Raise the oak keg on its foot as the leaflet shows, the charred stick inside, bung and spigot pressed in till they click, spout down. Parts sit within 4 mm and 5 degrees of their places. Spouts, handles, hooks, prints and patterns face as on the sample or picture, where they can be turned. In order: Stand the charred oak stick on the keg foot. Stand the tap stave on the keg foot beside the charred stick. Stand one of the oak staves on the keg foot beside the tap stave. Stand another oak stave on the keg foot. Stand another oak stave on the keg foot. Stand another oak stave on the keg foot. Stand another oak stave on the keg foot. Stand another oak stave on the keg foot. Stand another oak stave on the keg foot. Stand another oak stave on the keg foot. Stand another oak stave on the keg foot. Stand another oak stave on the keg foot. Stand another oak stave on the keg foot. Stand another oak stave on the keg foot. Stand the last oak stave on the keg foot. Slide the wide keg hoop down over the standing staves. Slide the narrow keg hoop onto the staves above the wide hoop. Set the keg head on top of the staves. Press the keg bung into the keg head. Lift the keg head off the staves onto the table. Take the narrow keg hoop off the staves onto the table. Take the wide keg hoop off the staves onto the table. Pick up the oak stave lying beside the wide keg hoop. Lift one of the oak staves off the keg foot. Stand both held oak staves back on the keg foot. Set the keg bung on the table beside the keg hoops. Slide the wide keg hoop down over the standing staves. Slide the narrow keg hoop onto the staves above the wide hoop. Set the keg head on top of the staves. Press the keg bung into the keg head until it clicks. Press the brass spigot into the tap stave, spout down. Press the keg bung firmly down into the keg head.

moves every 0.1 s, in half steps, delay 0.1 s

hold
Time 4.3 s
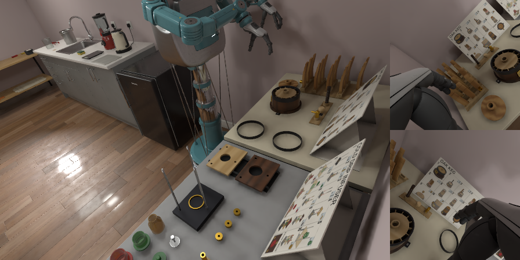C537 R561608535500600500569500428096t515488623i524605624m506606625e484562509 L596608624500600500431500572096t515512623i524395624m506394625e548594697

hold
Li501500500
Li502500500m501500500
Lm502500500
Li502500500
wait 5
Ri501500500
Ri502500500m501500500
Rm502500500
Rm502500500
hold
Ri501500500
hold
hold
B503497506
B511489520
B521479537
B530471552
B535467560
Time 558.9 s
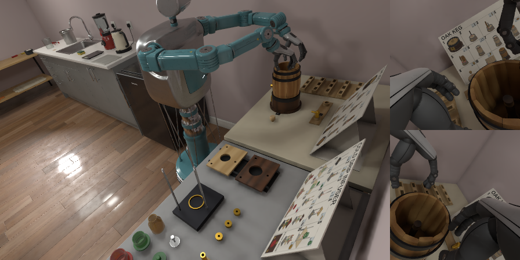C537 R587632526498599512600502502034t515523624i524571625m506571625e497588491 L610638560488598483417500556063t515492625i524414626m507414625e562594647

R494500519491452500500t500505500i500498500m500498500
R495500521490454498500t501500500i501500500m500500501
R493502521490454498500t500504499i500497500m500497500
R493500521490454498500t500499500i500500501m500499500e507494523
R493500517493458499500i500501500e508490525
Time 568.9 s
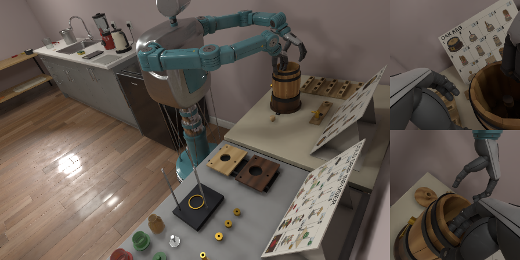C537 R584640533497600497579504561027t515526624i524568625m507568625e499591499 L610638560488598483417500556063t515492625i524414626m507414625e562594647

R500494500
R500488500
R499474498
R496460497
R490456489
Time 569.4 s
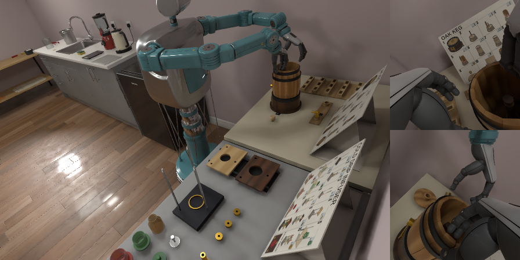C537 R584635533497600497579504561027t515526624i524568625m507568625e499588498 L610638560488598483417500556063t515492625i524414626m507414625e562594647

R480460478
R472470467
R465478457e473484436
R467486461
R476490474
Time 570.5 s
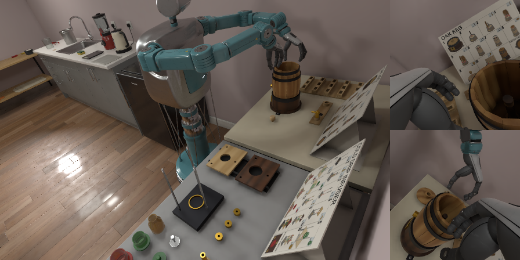C537 R575626523497600497579504561027t515526624i524568625m507568625e492584481 L610639560488598483417500556063t515492625i524414626m507414625e562594647

R475516459503510496500 L503550538507478496500
R468524449503512496500i500504500 L504570554508470494500
R467526452503510496500 L504584563511464495500
R472522461502508499500 L506588566512460496500
R482518473502506499500 L506592566512460496500
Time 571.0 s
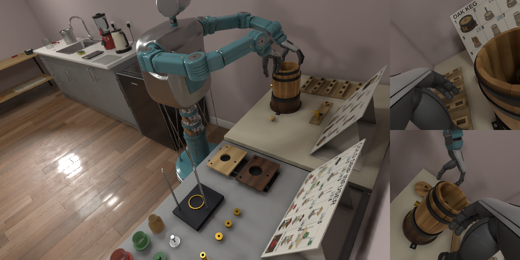C537 R567631512500600500584501554042t515518624i524575625m507575625e482588468 L611655572496599488406500533070t515496625i524411626m507411625e559600653

R492514484 L506592566512462496500
R497508495 L506590562512464496500e495524498
R499502498 L505586555511468499500
L504574545509474500500
L503560532506480499500
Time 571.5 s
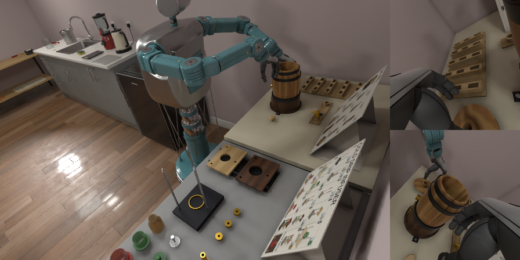C537 R566634509500600500585500552042t515518624i524575625m507575625e480589466 L613679589500600497400500501070t515496625i524411626m507411625e557607652

L503540519504488500500
L501526511503494501500
hold
L501504502
hold
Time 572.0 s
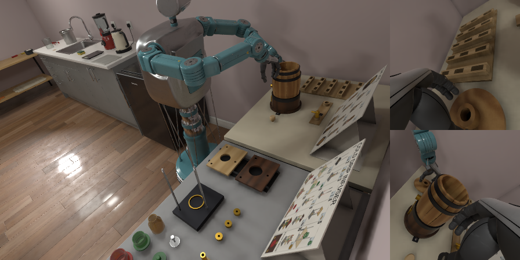C537 R566634509500600500585500552042t515518624i524575625m507575625e480589466 L614687593500600500400500493070t515496625i524411626m507411625e557610651

hold
L500506500t500498500i500502500m500503500
L498512501t500493500i500507500m500508500
L498524501t500497500i500501500m500503500
L500530500500498500500t500496500i500501500m500502500
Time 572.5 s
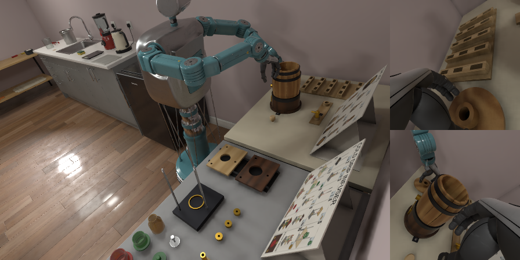C537 R566634509500600500585500552042t515518624i524575625m507575625e480589466 L614689593500600500400500493061t515492625i524415626m507416625e557611650

L500526500t500500499i500501500m500502500
L500518500t500497500i500504500m500505500
L501510502t500496500
Lt500495500i500504500m500504500
Lt500496500i500505500
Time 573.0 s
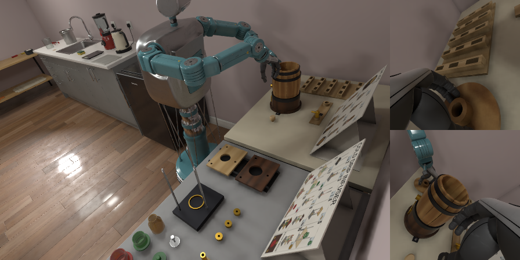C537 R566634509500600500585500552042t515518624i524575625m507575625e480589466 L614694593500600500400500492054t515488624i524418626m507421625e556613649

Lt500498500i500501500
Li500502500m500502500
Lt500496500i500505500m500505500
hold
Lt500495500i500506500m500505500
Lt500496500i500506500m500505500
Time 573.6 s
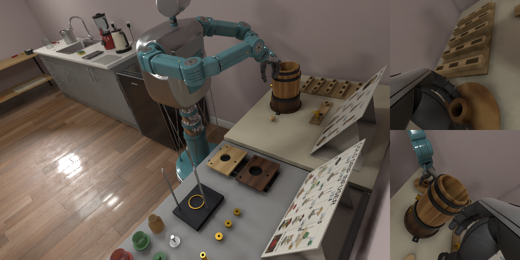C537 R566634509500600500585500552042t515518624i524575625m507575625e480589466 L614694593500600500400500492043t515483624i524425626m507426625e556613649

Lt500496500i500506500m500505500
Lt500496500i500506500m500505500
Lt500499500i500506500m500502500
Lt500497499i500502499
Lt500491499i499504499m500503499
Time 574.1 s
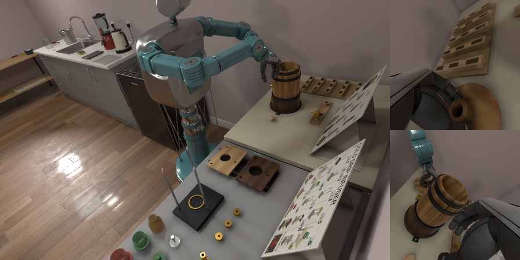C537 R566634509500600500585500552042t515518624i524575625m507575625e480589466 L614694593500600500400500492035t515481625i524432626m507431626e556613649

Lt501485497i499506498m500506498
Lt501484497i499507498
Lt501484497i499509498m499508498
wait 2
L500490500
L499478498
L501456497
